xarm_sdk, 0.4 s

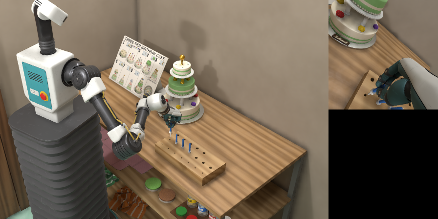R 370 -385 145, 0 0 -100, 96 -28 0, 0, tips 15 39 124, 24 54 126, 6 50 125, -10 41 61, -21 39 55. Base. Camera -1126 -1283 1443, 70 44 -57, 53 -85 0
arm.set_servo_cartesian([369.6, -384.7, 144.6, 179.9, 0.1, 73.9])
arm.set_gripper_position(0)
arm.move_thumb(15.1, 39.3, 124.0)
arm.move_index(24.1, 53.5, 125.7)
arm.move_middle(6.1, 50.1, 125.0)
arm.move_ring(-9.6, 41.0, 60.9)
arm.move_little(-21.3, 39.4, 55.5)
base.move(0.0, 0.0, 0.0)

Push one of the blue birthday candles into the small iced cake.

arm.set_servo_cartesian([404.7, -375.2, 236.6, 179.8, 0.0, 78.3])
arm.set_gripper_position(3)
arm.move_thumb(15.9, 44.3, 122.5)
arm.move_index(23.3, 50.5, 124.7)
arm.move_middle(6.0, 48.8, 124.5)
arm.move_ring(-9.7, 41.1, 60.7)
arm.move_little(-20.4, 38.8, 56.3)
